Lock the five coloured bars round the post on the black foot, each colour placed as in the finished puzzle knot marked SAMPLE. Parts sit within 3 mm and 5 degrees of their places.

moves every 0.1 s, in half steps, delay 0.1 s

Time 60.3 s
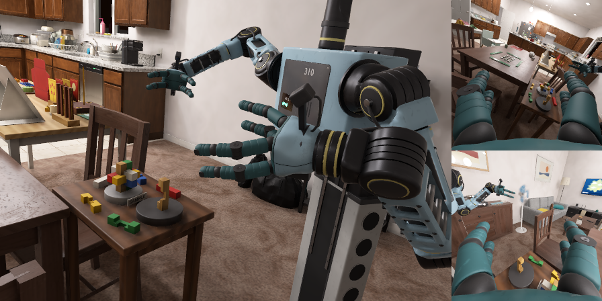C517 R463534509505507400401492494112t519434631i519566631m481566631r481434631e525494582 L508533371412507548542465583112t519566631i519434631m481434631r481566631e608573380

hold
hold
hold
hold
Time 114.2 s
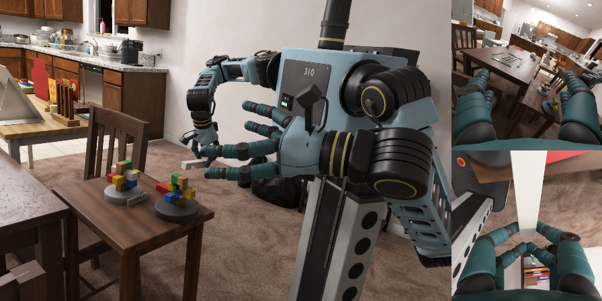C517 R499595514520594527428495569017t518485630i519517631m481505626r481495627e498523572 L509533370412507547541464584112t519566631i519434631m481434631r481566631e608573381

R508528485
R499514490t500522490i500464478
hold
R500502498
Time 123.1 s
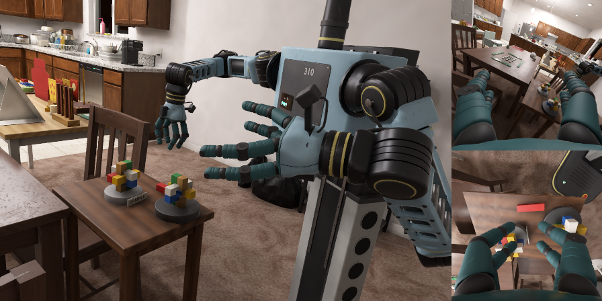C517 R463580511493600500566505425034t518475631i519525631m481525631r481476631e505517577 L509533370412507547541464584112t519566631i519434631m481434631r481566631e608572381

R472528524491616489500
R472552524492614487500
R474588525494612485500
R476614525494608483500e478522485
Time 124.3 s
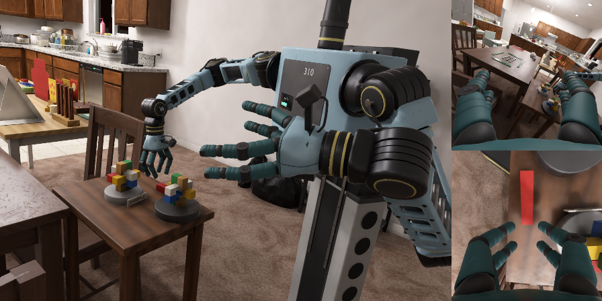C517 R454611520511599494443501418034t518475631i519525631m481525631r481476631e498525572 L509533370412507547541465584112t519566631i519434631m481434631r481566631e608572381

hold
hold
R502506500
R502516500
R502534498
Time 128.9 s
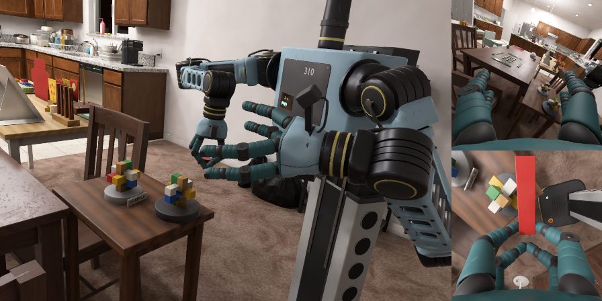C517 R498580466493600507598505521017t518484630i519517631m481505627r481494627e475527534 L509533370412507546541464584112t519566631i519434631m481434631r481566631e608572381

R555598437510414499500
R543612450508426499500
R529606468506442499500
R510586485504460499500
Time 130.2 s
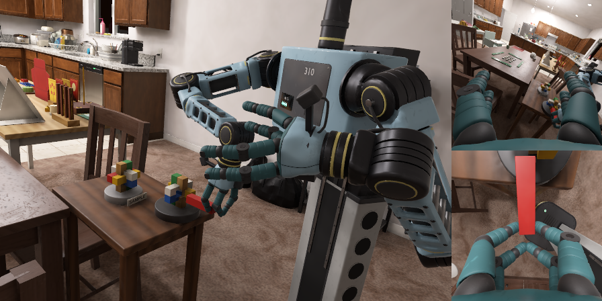C517 R508606453488599509560500580017t518484630i519517631m481505627r481494627e476537512 L509533370412507547541464584112t519566631i519434631m481434631r481566631e608572381

R501500504
hold
hold
hold
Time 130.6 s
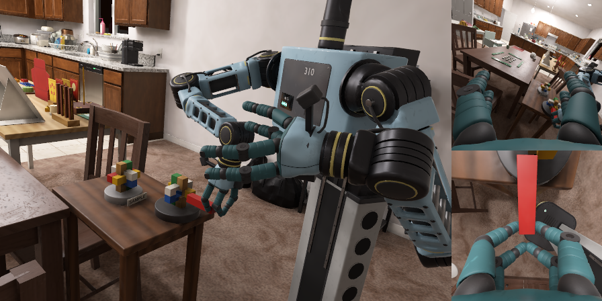C517 R508606454488599509560500580017t519484630i519517631m481505627r481494627e476537513 L509533370412507547541464584112t519566631i519434631m481434631r481566631e608572381

R497500504500498498500
R495500507
R488500512500498498500
R483500520500498498500
R479502523502498498500
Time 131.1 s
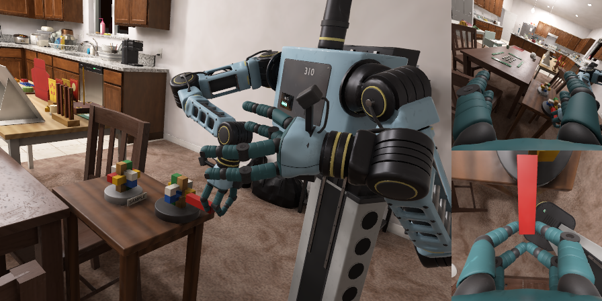C517 R507607454489599510560499580017t519484630i519517631m481505627r481494627e476537514 L509533370412507547541464584112t519566631i519434631m481434631r481566631e608572381

R479500523
R483500518
R488500512
hold
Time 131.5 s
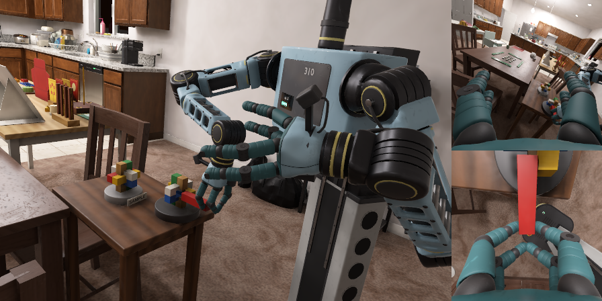C517 R503607457490599510559498581017t519484630i519517631m481505627r481494627e475536518 L509533370412507547541464584112t519566631i519434631m481434631r481566631e608572381

hold
R499498504
hold
hold
hold
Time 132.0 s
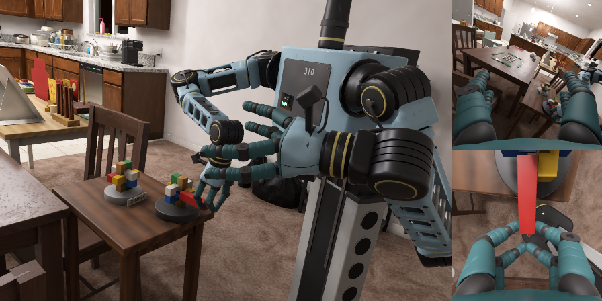C517 R502607458490599510559498581017t519484630i519517631m481505627r481494627e475535519 L509533370412507547541464584112t519566631i519434631m481434631r481566631e608572381

hold
R502500502
R499500504498500500500
R497500506
R495500507
R493500509e497490506
R493500509500502500500
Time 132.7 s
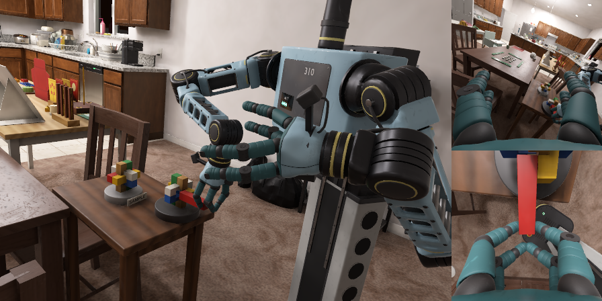C517 R502607459490599510559498581017t519484630i519517631m481505627r481494627e475535520 L509533370412507547541464584112t519566631i519434631m481434631r481566631e608572381

R493500509
R493500507
R493500507500502500500t499522491i501464478
R491500507i501464478
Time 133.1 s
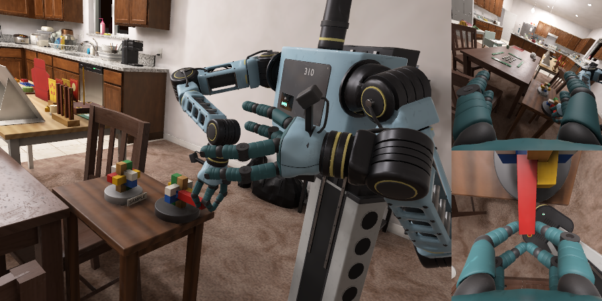C517 R501607460490599510559498580017t519484630i519517631m481505627r481494627e475534522 L509533370412507547541464584112t519566631i519434631m481434631r481566631e608573381

R493500509i501464477
R493500507
R495500507
hold
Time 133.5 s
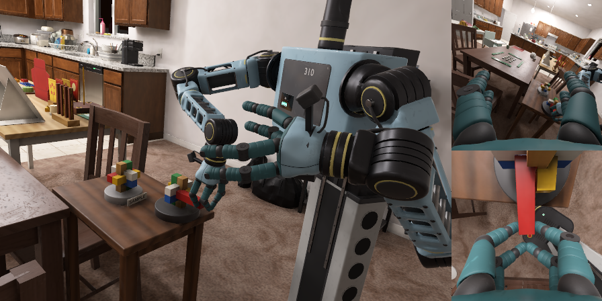C517 R499607461490599510560498580017t518484631i519516631m481505627r481494627e475533523 L509533370412507547541464584112t519566631i519434631m481434631r481566631e608573381

hold
hold
hold
R497498504
R495498505498502502500
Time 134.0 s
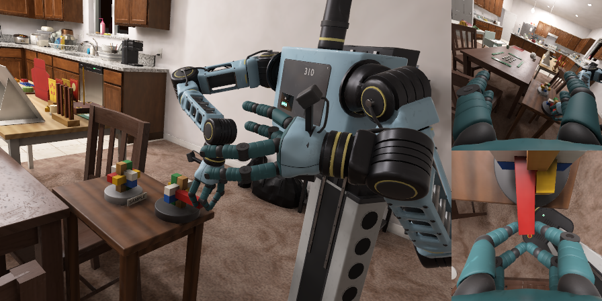C517 R499607461490599510560498580017t518483631i519516631m481505627r481494627e475533523 L509533370412507547541464584112t519566631i519434631m481434631r481566631e608573381

R493498509
R490500511496502501500
R490500511
R490500511498502502500
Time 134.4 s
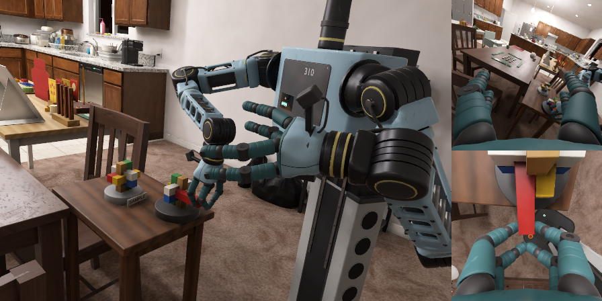C517 R497607462490599509561499579017t518483631i519516631m481505627r481494627e475533525 L509533370412507547541464584112t519566631i519434631m481434631r481566631e608573381

R490500511
R488500510
R488500510
R488498510
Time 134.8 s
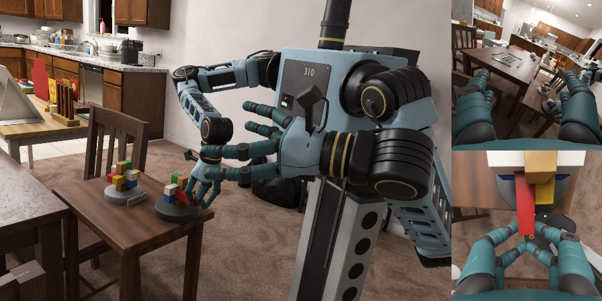C517 R496607463489599508561500579017t518483631i519516631m481505627r481494627e475532528 L509533370412507547541464584112t519566631i519434631m481434631r481566631e608573381

R488498510
R490498511
R490500511
R490500511
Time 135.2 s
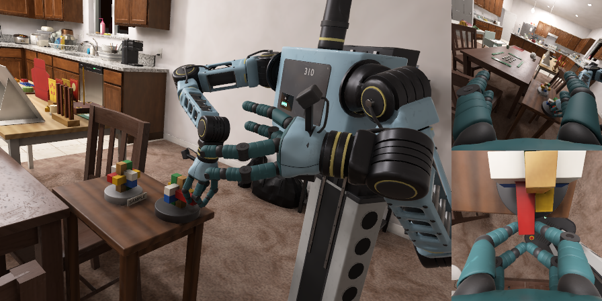C517 R494607465489599508561500579017t518483631i519516631m481505627r481494627e475532530 L509533370412507547541464584112t519566631i519434631m481434631r481566631e608573381

R490500511
R493500509
hold
R497500504
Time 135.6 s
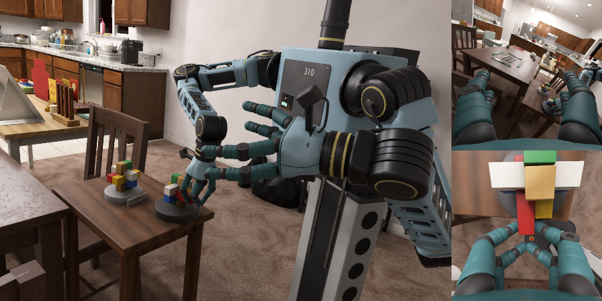C517 R492607466489599508561500579017t518483631i519516631m481505627r481494627e475531532 L509533370412507547541464584112t519566631i519434631m481434631r481566631e608573381

hold
hold
hold
Rt500512496i500480492m500488494r500512494
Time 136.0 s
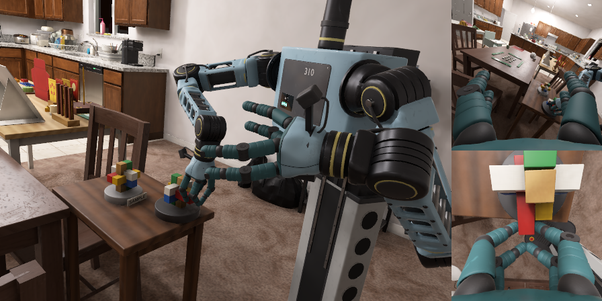C517 R492607466489599508561500579017t518483631i519516631m481505627r481494627e475531532 L509533370412507547541464584112t519566631i519434631m481434631r481566631e608573381

R504498501t499500500i500499500m500499500r500499500
Rt500498500i500502500m500502500r500498500
R506498499t500496500i500504500m500504500r500496500
R509500495498498500500t501492499i500508499m500513501r500489501
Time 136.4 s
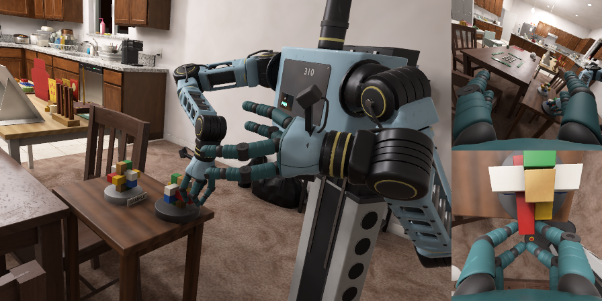C517 R492607466489599508561500579022t518481631i519519631m481506628r481492628e475531532 L509533370412507547541464584112t519566631i519434631m481434631r481566631e608573381

R513500492t501492500i500508500m500514503r500487503
R520498487t501497500i500504500m500513503r500488503
R523496481500498498500m500509502r500492502
R518496474r500495501
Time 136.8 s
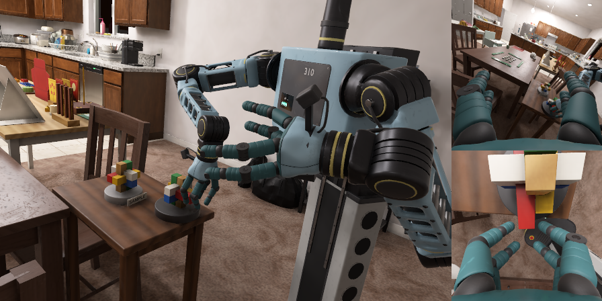C517 R494607465489599507561501579035t519474631i519525631m481520630r481479630e475532530 L509533370412507547541464584112t519566631i519434631m481434631r481566631e608573381

R506498469498498498500
R492498471m500502500
R481498475r500499500
R480498487
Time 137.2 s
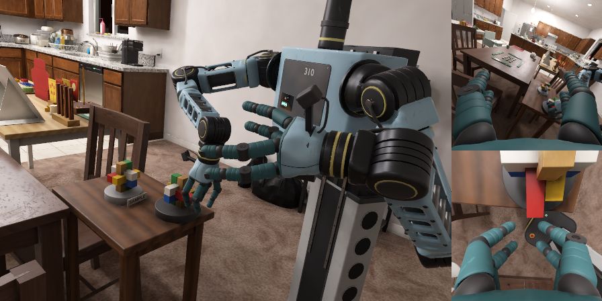C517 R495607460490599507560500580034t519475631i519525631m481524631r481476631e475533526 L509533370412507547541464584112t519566631i519434631m481434631r481566631e608572381

R480500499r500499500
R481500509
R482500514
R482500516
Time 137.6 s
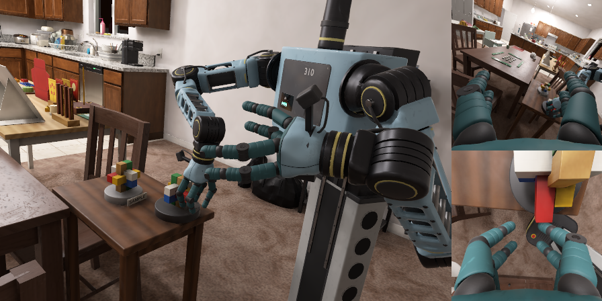C517 R491607459490599507560500580034t519475631i519525631m481525631r481475631e474532526 L509533370412507547541464584112t519566631i519434631m481434631r481566631e608573381

R484500516
R486500514
R488498510
R493498509
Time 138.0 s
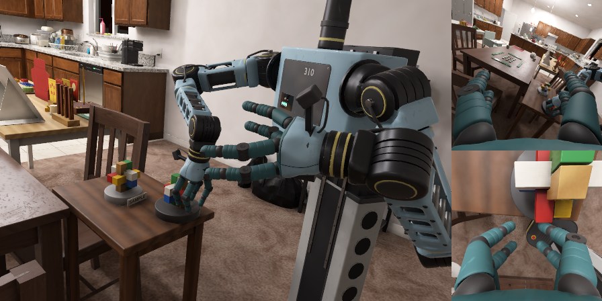C517 R488607461490599507560501580034t519475631i519525631m481525631r481475631e475531528 L509533370412507547541464584112t519566631i519434631m481434631r481566631e608573381

R495498505
R497500504
R500500502
hold
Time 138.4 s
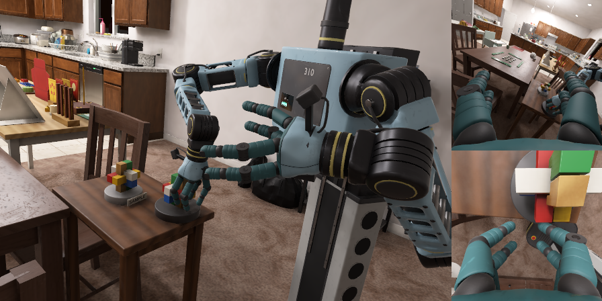C517 R487607462490599507560501580034t519475631i519525631m481525631r481475631e475531530 L509533370412507547541464584112t519566631i519434631m481434631r481566631e608573381

R504498499
R510490497
R517478494
R523454495
R527430496
